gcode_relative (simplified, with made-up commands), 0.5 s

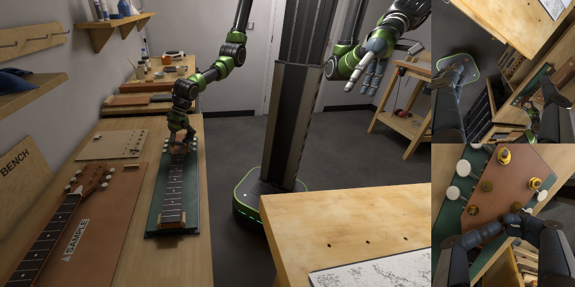R 611 -219 52, -14 2 -99, -98 17 14, 4, tips 0 -11 130, 12 9 131, -12 11 130. L 441 323 348, 27 -9 -96, 91 -31 29, 126, tips 0 75 145, 12 -74 147, -12 -74 147. Base. Camera 1137 335 557, -67 -49 -56, -58 81 -2

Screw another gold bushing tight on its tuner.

T1 G91 G1 X-2.8 Y1.7 Z-0.1 A-0.2 B0.0 C-26.5 S0.0
T1 M100 (thumb) 0.0 1.6 -2.1
T1 M100 (index) 0.0 -2.5 -1.8
T1 M100 (middle) 0.0 -0.9 -1.7
